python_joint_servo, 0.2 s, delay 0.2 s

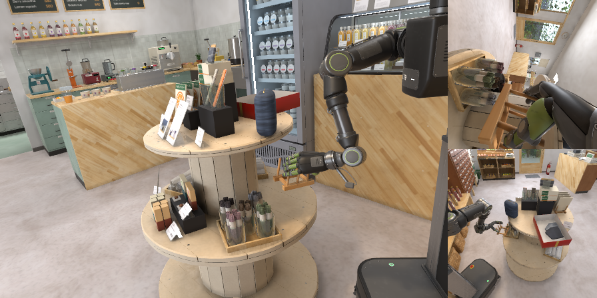R joints 84 -9 25 92 32 94 -75, 453 -57 747, 44 -72 -54, 90 36 24, 81, tips 16 -1 112, 25 101 110, 6 91 114, -12 93 112, -28 92 94. Torso joints 788. Camera 531 968 1230, 16 -93 -34, -98 -13 -12
arm.servo_j([1.462, -0.157, 0.442, 1.609, 0.554, 1.646, -1.315])
arm.gripper.move(0.081)
arm.move_thumb(0.016, -0.001, 0.112)
arm.move_index(0.025, 0.101, 0.110)
arm.move_middle(0.006, 0.091, 0.114)
arm.move_ring(-0.012, 0.093, 0.112)
arm.move_little(-0.028, 0.092, 0.094)
torso.move(0.788)

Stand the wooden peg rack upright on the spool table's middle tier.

arm.servo_j([1.355, -0.028, 0.236, 1.594, 0.389, 1.589, -1.136])
arm.gripper.move(0.066)
arm.move_thumb(0.016, 0.015, 0.114)
arm.move_index(0.024, 0.091, 0.112)
arm.move_middle(0.007, 0.085, 0.115)
arm.move_little(-0.028, 0.093, 0.094)
